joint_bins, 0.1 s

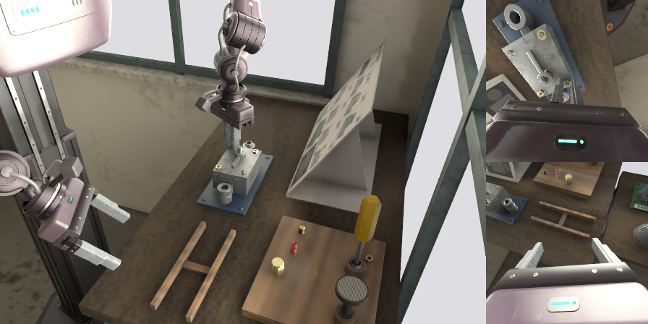R joints 45 71 -111 132 14 -34 -128, 328 -111 937, 52 44 -73, 64 -77 0, 98. L joints 76 75 -118 124 -56 -25 -152, 282 293 896, 0 0 -100, -97 25 0, 12. Torso joints 858. Base. Camera 788 -380 1463, -46 66 -60, 82 58 0

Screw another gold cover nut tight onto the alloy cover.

128 128 128 128 128 128 128 228 128 128 128 128 128 128 125 0 128 128 128 128
